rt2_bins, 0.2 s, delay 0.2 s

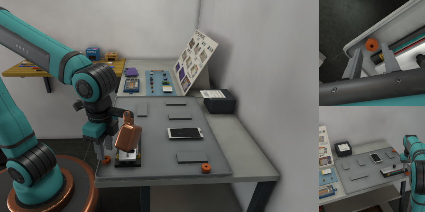R 366 -216 52, 0 0 -100, 51 86 0, 37. Camera 404 -705 473, 22 85 -49, 97 -23 3

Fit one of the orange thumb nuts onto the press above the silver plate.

0 128 128 120 128 128 128 170
